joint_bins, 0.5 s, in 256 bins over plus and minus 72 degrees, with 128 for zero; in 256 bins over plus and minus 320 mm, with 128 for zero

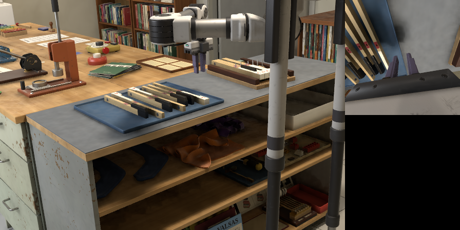R joints -53 90 90 116 89 90 118, 679 -36 102, 0 0 -100, -1 -100 0, 23. Torso joints 642. Camera -723 1136 573, 76 -56 -34, -61 -79 -5

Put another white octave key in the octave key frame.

112 124 135 128 135 123 142 53 128
